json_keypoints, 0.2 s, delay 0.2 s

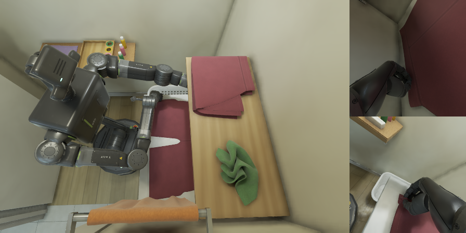R 300 244 15, 0 0 -100, -9 100 0, 4, tips 16 41 122, 21 59 124, 4 60 125, -12 58 122, -28 60 109. L 751 236 16, 26 17 -95, -53 85 1, 0, tips 16 -48 119, 20 -57 123, 4 -56 123, -13 -57 122, -28 -59 109. Base. Camera 529 -230 987, -7 38 -92, 97 23 3
{"right": {"points": [300.2, 243.5, 134.6, 300.8, 232.1, 14.5, 298.7, 255.8, 14.6], "thumb": [15.9, 40.6, 121.9], "index": [20.7, 58.6, 124.2], "middle": [4.0, 60.3, 124.6], "ring": [-12.4, 57.9, 122.1], "little": [-27.9, 59.8, 109.4]}, "left": {"points": [719.8, 215.7, 130.1, 746.0, 244.7, 16.2, 756.6, 227.7, 16.0], "thumb": [16.3, -48.1, 119.1], "index": [20.4, -57.1, 123.3], "middle": [4.2, -55.6, 122.9], "ring": [-12.6, -57.3, 121.7], "little": [-27.8, -59.3, 109.4]}, "base": [0.0, 0.0, 0.000]}

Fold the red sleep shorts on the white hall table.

{"right": {"points": [300.2, 244.2, 133.6, 300.7, 234.2, 13.6, 299.0, 254.1, 13.6], "thumb": [19.9, 70.1, 106.4], "index": [19.7, 41.7, 117.4], "middle": [4.3, 50.5, 121.0], "ring": [-12.4, 56.4, 122.1], "little": [-27.9, 57.5, 109.4]}, "left": {"points": [720.0, 216.6, 129.2, 745.7, 246.0, 15.3, 756.8, 228.1, 15.1], "thumb": [14.7, -38.2, 124.4], "index": [20.9, -59.3, 125.3], "middle": [4.0, -54.9, 125.2], "ring": [-12.6, -52.1, 121.7], "little": [-27.9, -53.7, 109.4]}, "base": [-0.1, -0.1, 0.000]}
